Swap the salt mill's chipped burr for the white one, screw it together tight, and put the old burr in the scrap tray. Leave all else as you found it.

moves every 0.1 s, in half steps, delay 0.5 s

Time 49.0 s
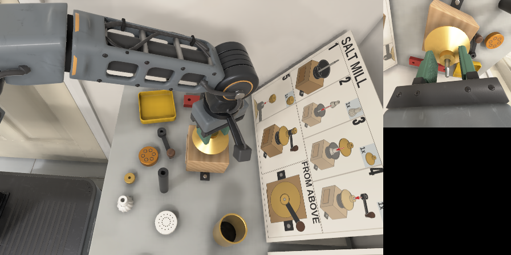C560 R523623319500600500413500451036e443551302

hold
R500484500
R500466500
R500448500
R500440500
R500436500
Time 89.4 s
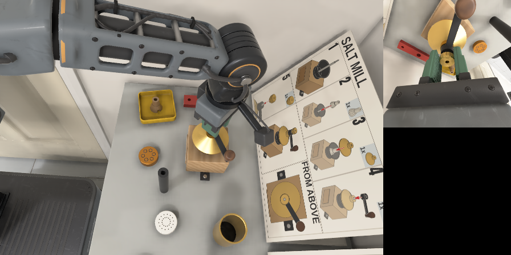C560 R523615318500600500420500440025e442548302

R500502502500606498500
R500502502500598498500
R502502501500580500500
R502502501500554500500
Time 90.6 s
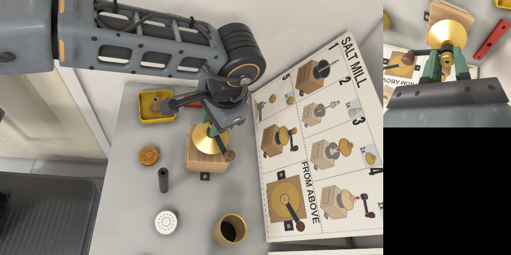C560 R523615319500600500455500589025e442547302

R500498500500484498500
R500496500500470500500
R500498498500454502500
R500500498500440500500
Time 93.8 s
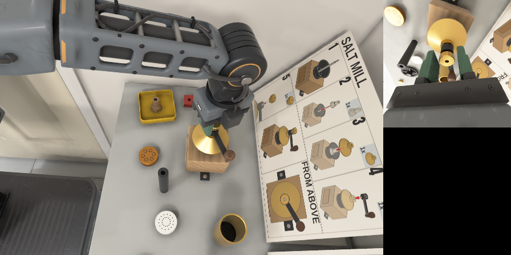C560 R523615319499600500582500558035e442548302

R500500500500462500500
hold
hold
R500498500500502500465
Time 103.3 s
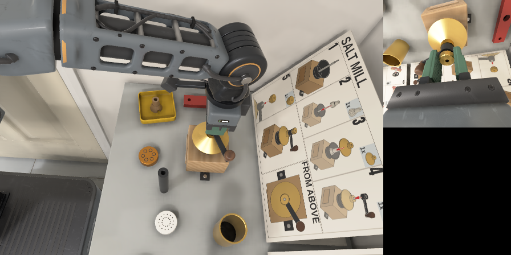C560 R523615319500600500505500600024e442548302

R500502500500580500500
R500502500500598500500
R500502500500604500500
R500502500500606500500
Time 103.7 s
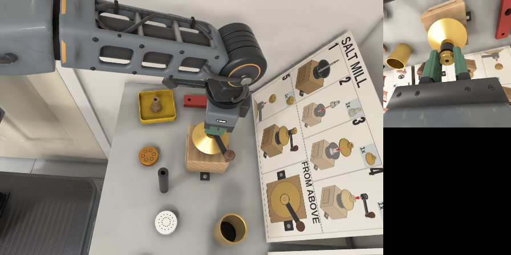C560 R523615319500600500522500598024e442548302

R500502500500606500500
R500502500500606500500
R500502500500606498500
R500502500500606498500
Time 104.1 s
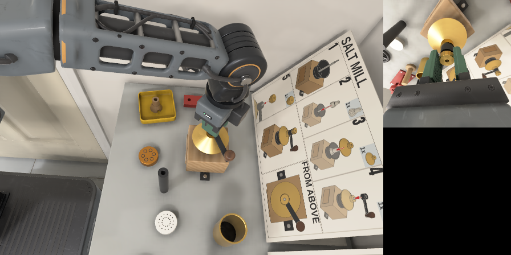C560 R523615319500600500577500564024e442548302

R500502502500606500500
R500502502500606500500
R500502500500606500500
R500502500500606500500
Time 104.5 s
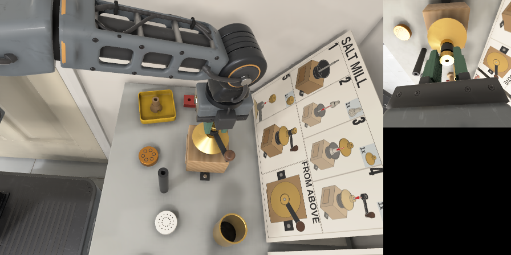C560 R523615319500600500599500489024e442548302

R500502500500606500500
R502500500500606500500
R502500500500606500500
R502500500500606498500
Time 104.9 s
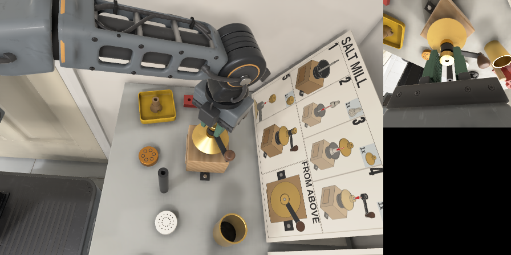C560 R523615319500600500560500420024e442547302

R502500500500606498500
R502500500500606500500
R500500500500608500500
R500500500500606500500
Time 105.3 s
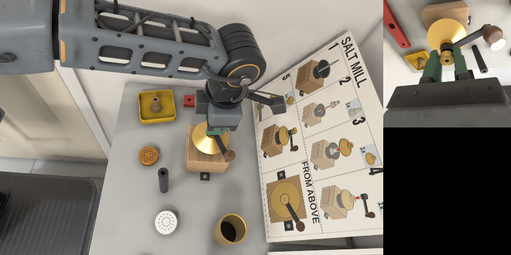C560 R523615319500600500484500401024e442548302

R500500500500604500500
R500500500500606498500
R500500498500608498500
R500500498500604500500
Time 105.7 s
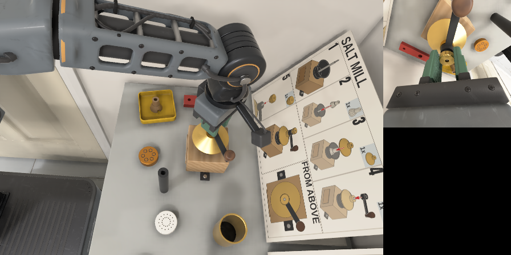C560 R523615319500600500417500444024e442548302

R500500498500588500500
R500500498500568500500
R500500500500538500500
hold
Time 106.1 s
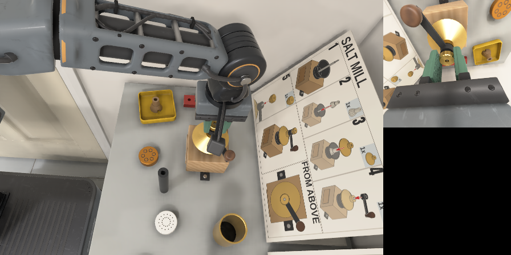C560 R523615319500600500402500522024e442547302

hold
R500500498500500500511
hold
hold
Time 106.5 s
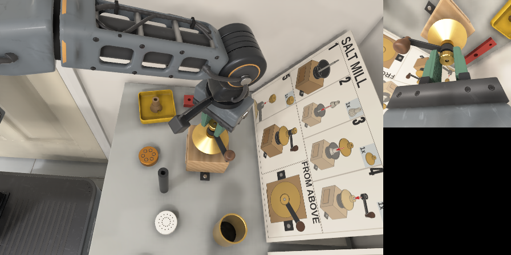C560 R523615319500600500431500573024e442548302

hold
hold
hold
R500500502500498500500
R500500502500484500500
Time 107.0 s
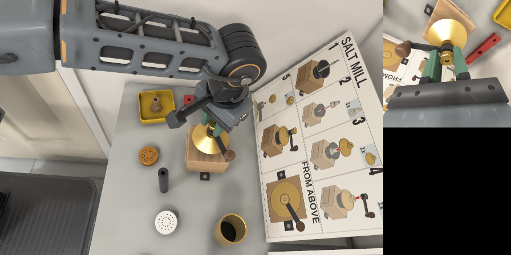C560 R523615319500600500433500574024e442548302

R500500500500468500500
R500500500500452500500
R500500500500440500500
R500500500500420500500
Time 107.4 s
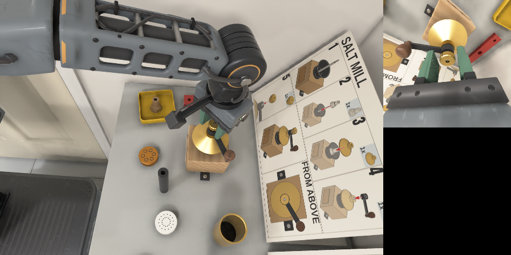C560 R523615319500600500433500574035e442548302

R500500500500402500500
R500498500500394500500
R500500500500394500500
R500500498500394500500
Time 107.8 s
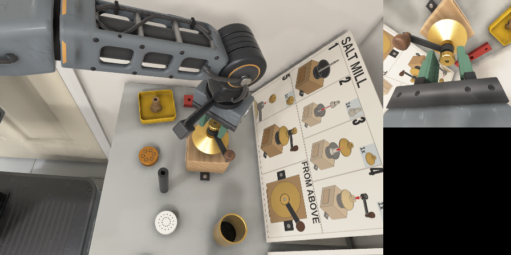C560 R523615319500600500412500547035e442548302

R500500498500394500500
R500500500500394500500
R500500500500396500500
R500500500500394500500
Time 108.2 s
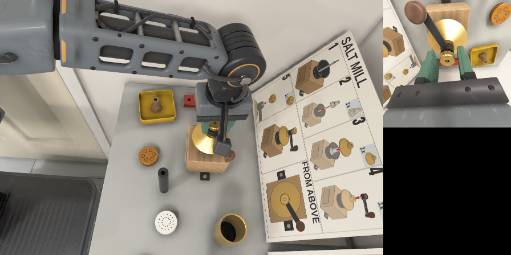C560 R523615319500600500404500471035e442548302

R500500500498392500500
R498500500498394500500
R498500500500396502500
R500500500500394502500
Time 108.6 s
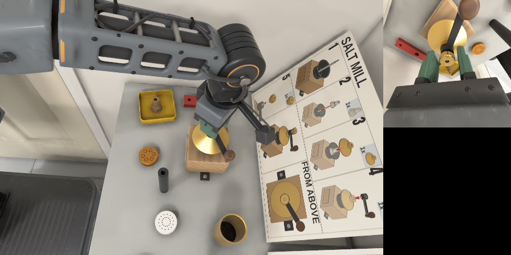C560 R523615319500600500454500411035e442547302

R502500500500394500500
R500500500500394500500
R500498500500394500500
R500500500500394500500
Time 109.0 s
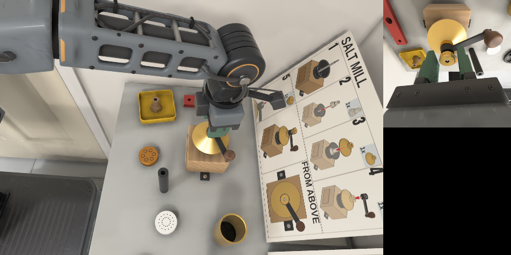C560 R523615319500600500533500406035e442547302

R500500500500394500500
R500500500500394500500
R500500500500394500500
R500500500500394500500
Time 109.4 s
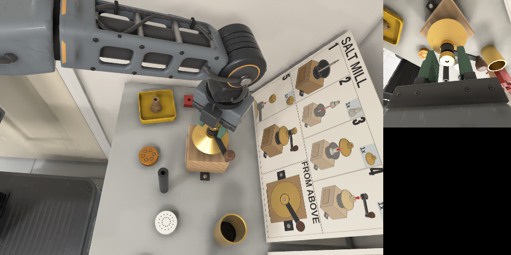C560 R523615319500600500591500459035e442548302

R500498500500396500500
R500498500500394500500
R500500500500398500500
R500500500500412500500
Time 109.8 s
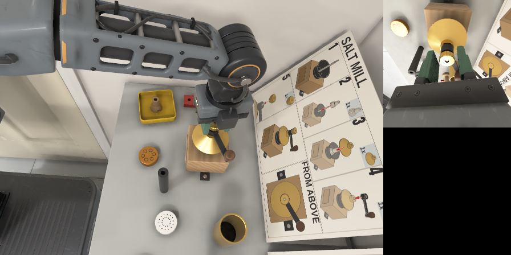C560 R523615319499600500592501539035e442548302

R500500500500432500500
R500500498500462500500
hold
hold
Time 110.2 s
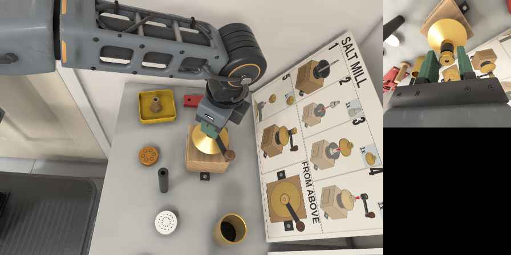C560 R523615319500600500537500593035e442548302

R500500500500500500465
hold
hold
hold
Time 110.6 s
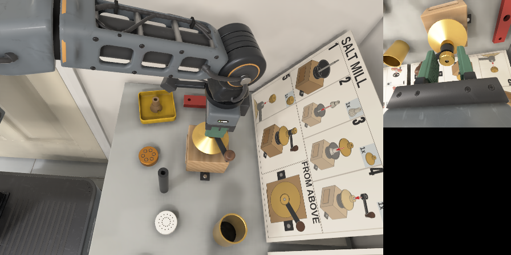C560 R523615319500600500506500600035e442548302

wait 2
R500500500500502500500
R500500500500516500500
R500502500500532500500
R500502500500546500500
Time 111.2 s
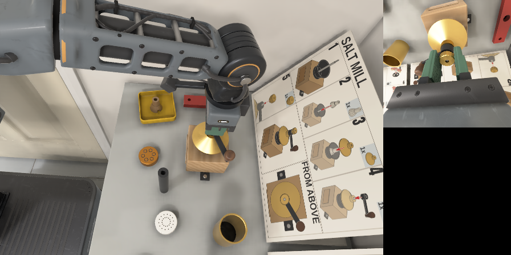C560 R523615319500600500505500600025e442548302

R500502500500560500500
R500502500500582500500
R500502500500598498500
R500502500500604498500
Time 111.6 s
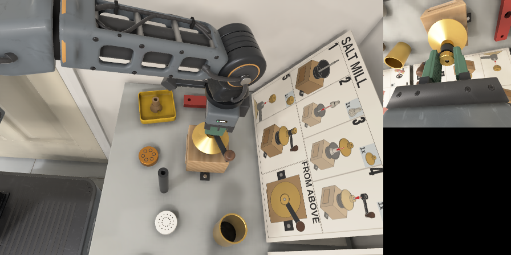C560 R523615319500600500518500598025e442548302

R500502500500606500500
R500502500502606500500
R500502500502606500500
R500502500500608500500
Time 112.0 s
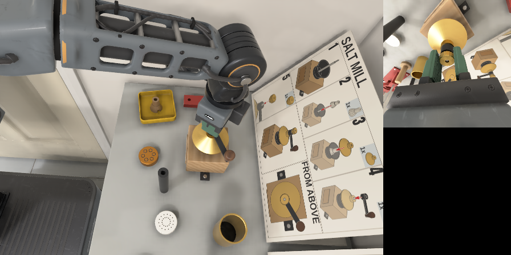C560 R523615319500600500569500572025e442548302

R500500500500608500500
R500500500500606500500
R500500500500606500500
R500500500500606498500
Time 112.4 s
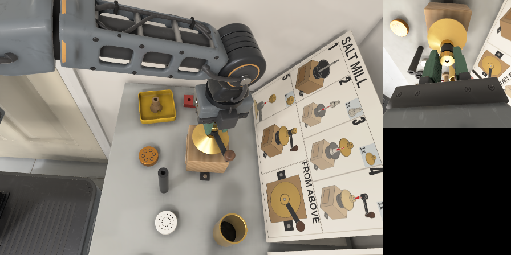C560 R523615319500600500600500499025e442548302

R500500500500606498500
R500500500500606500500
R500500500500606500500
R500500500500606500500
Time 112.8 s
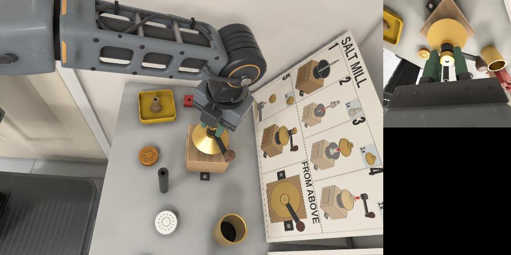C560 R523615319500600500568500426025e442548302

R500500500500606500500
R500500500500606500500
R500500500500606500500
R500500500500606500500
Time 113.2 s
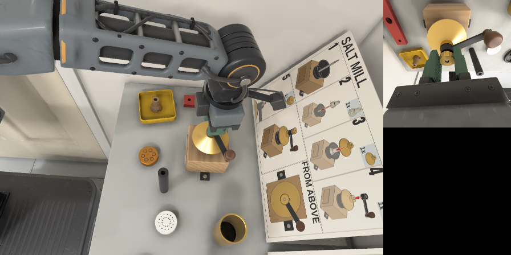C560 R523615319500600500494500400025e442548302

R500500500500606500500
R500500500500606500500
R500500500500606498500
R500500500500606498500
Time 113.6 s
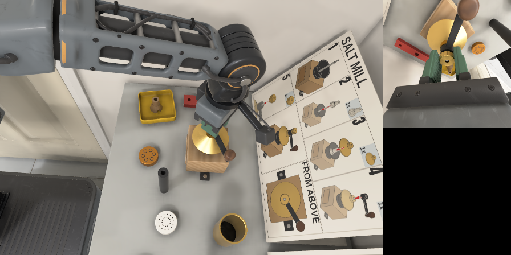C560 R523615319500600500424500436025e442548302

R500500500500604500500
R500500500500588500500
R500500500500568500500
R500500500500538500500
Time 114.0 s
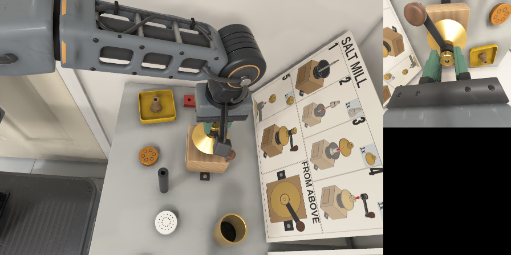C560 R523615319500600500401500511025e442548302

hold
R500500500500502500500
hold
hold
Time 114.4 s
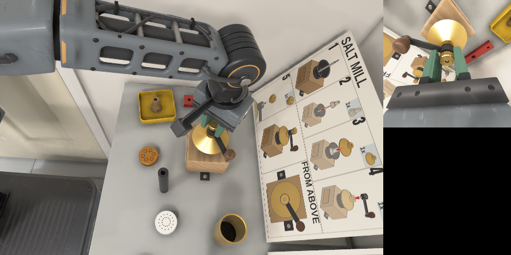C560 R523615319500600500429500570025e442548302

R500500500500500500510
hold
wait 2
R500500500500496500500
R500500500500484500500
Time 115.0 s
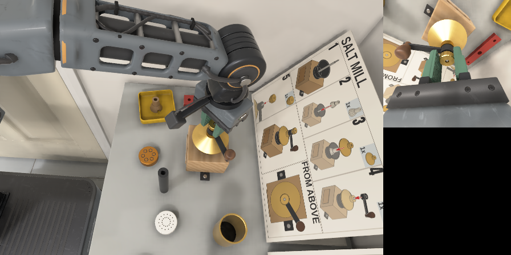C560 R523615319500600500433500574025e442548302

R500500500500470500500
R500500500500454500500
R500500500500438500500
R500500500500418500500
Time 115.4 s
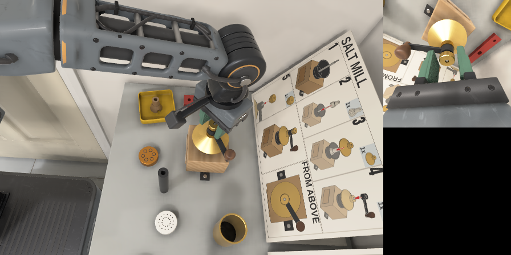C560 R523615319500600500432500573035e442548302

R500498500500404500500
R500498500500396500500
R500500500500394500500
R500502500500394500500
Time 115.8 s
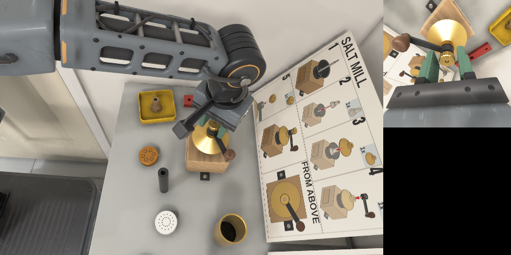C560 R523615319500600500411500546035e442548302

R500500498500394500500
R500500498500394500500
R500500500500394500500
R500500500500394500500
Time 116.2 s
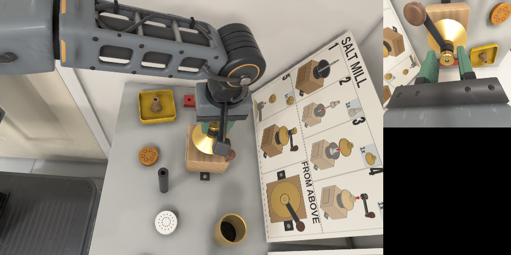C560 R523615319500600500404500471035e442548302

R500500500498394500500
R500500500498394500500
R500500500500394502500
R500500500500396502500
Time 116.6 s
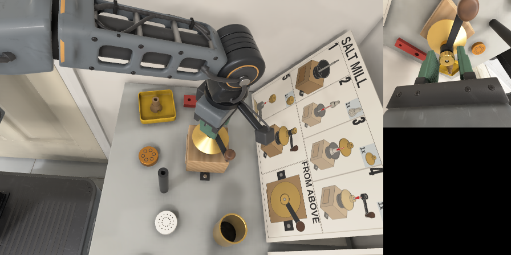C560 R523615319500600500455500411035e442547302

R500500500500394500500
R500500500500394500500
R500498500500394500500
R500500500500394500500
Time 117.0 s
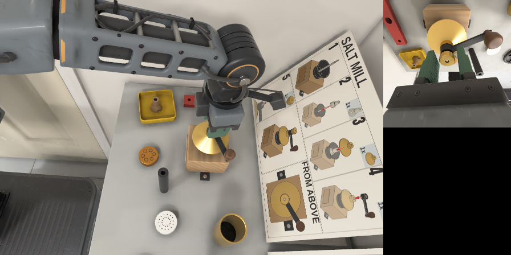C560 R523615319500600500533500406035e442548302

R500500500500394500500
R500500500500394500500
R500500500500394500500
R500500500500394500500
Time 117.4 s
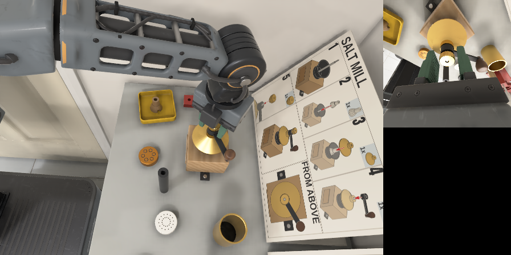C560 R523615319500600500591500459035e442548302

R500498500500394500500
R500498500500394500500
R500500500500398500500
R500500500500412500500
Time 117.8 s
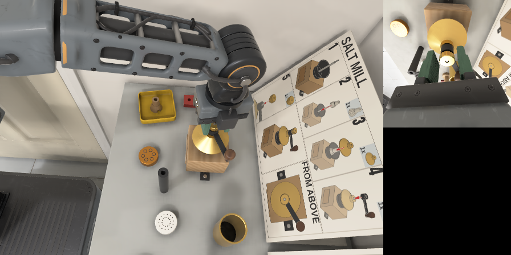C560 R523615319500600500592500538035e442548302

R500500500500432500500
R500500500500462500500
hold
hold
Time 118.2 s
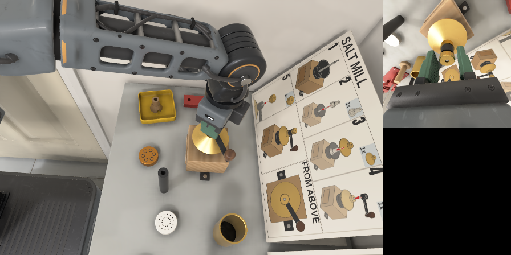C560 R523615319500600500537500593035e442548302

R500500498500502500465
hold
hold
hold
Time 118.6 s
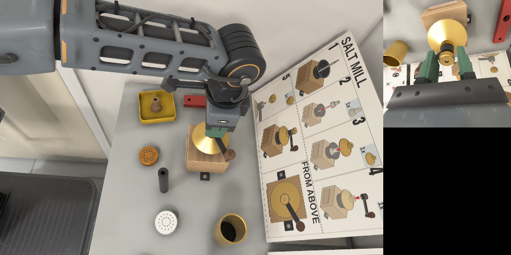C560 R523615319500600500505500600035e442548302

hold
hold
R500500500500502500500
R500500500500514500500
R500500500500532500500
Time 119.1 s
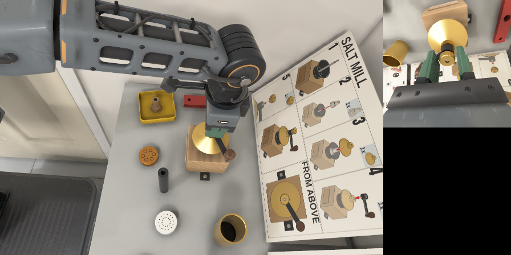C560 R523615319500600500506500600025e442548302

R500500500500550500500
R500500500500566500500
R500500500500586500500
R500500500500602498500
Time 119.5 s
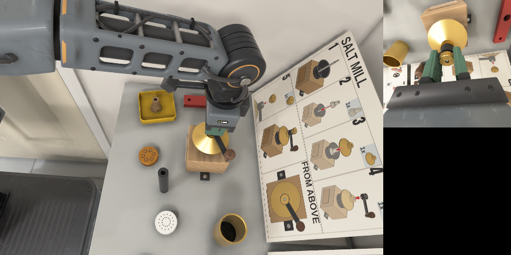C560 R523615319500600500510500599024e442548302

R500500500500608498500
R500500500500610500500
R500500500502610500500
R500500500502608500500
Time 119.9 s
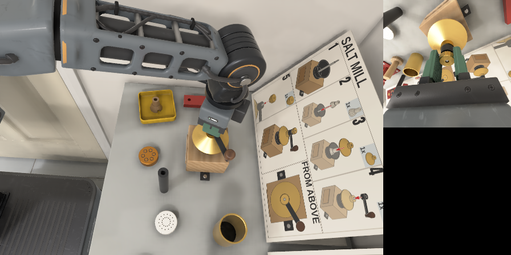C560 R523615319499600500557500582024e442548302

R500500500500610500500
R500500500500610500500
R500500500500610500500
R500500500500610500500
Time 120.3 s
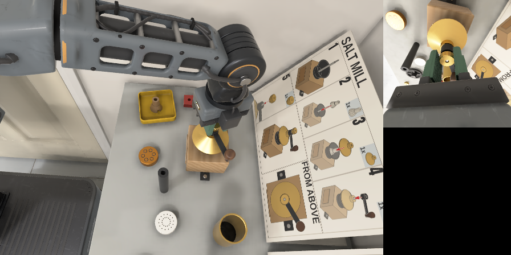C560 R523615319500600500599500513024e442548302

R500500500500610500500
R500500500500608500500
R500500500500610500500
R500500500500610498500
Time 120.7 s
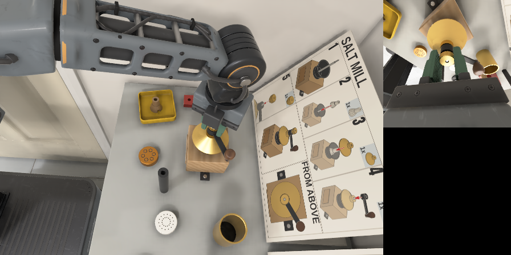C560 R523616319500600500576500435024e442548302

R500500500500610498500
R500500500500612500500
R500500500500612500500
R500500500500610500500
